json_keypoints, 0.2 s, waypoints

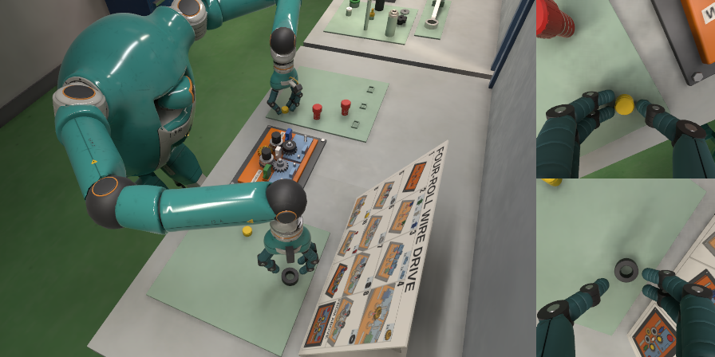R 617 -319 58, 1 1 -100, 86 50 1, 40, tips 0 -29 145, 12 28 146, -12 28 146. L 386 217 17, -1 0 -100, -58 -82 0, 26, tips 0 22 145, 12 -21 146, -12 -21 147. Base. Camera 768 -661 786, -31 57 -76, 91 41 -6
{"right": {"points": [616.4, -319.9, 178.3, 591.1, -334.0, 58.0, 643.3, -303.7, 58.7], "thumb": [0.0, -29.2, 145.3], "index": [11.5, 28.0, 146.3], "middle": [-11.5, 28.4, 146.4]}, "left": {"points": [386.6, 216.0, 136.9, 372.6, 197.9, 16.9, 399.1, 235.4, 16.9], "thumb": [0.0, 21.8, 145.5], "index": [11.5, -21.4, 146.4], "middle": [-11.5, -21.1, 146.5]}, "base": [0.0, 0.0, 0.000]}

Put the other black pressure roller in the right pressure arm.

{"right": {"points": [616.3, -319.6, 163.6, 590.9, -333.8, 43.3, 643.3, -303.4, 43.9], "thumb": [0.0, -27.6, 145.2], "index": [11.5, 26.7, 146.2], "middle": [-11.5, 28.2, 146.4]}, "left": {"points": [386.1, 216.1, 136.6, 372.3, 197.5, 16.5, 399.7, 235.8, 16.6], "thumb": [0.0, 21.9, 145.3], "index": [11.5, -20.9, 146.9], "middle": [-11.5, -21.1, 146.7]}, "base": [-0.3, -0.6, -0.001]}
